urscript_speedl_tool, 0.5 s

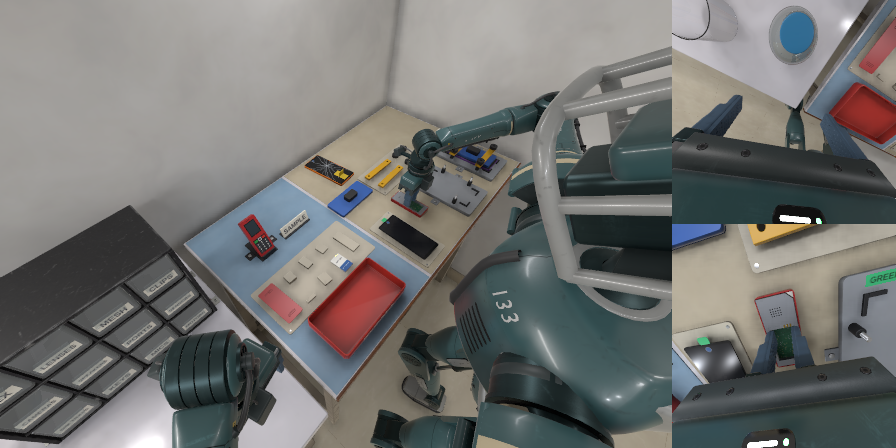R 229 691 655, -1 100 1, 66 0 75, 22. L -122 515 74, 0 100 -1, 44 0 90, 110. Base. Camera 715, 0 78 63, 100 0 0

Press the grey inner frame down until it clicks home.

speedl(in_tool([0.000, 0.000, -0.046, 0.00, -0.01, -0.01]), a=5) # right
rq_move(205) # right
speedl(in_tool([0.000, 0.000, 0.000, 0.00, 0.00, 0.00]), a=5) # left
rq_move(0) # left
set_base([0.000, 0.000, 0.000])
